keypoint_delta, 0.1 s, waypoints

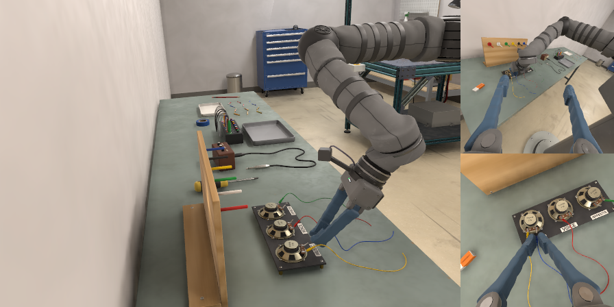R 158 455 654, -54 84 5, 9 0 100, 4. L 485 209 532, -70 29 65, 65 -11 75, 124. Camera 505, -2 37 93, 100 6 0

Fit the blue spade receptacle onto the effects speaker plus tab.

R505487501501499506501499497 L500500500
